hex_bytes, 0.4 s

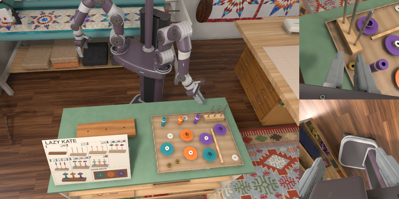R -480 990 1185, 0 100 0, 13 0 99, 94. L 362 1025 759, 62 71 -32, -45 -1 -89, 22. Base. Camera 2021, 2 80 59, 100 -2 0

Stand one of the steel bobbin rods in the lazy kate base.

7FE7FD7FF8008008000008C08E78C47F1800812C43800800800
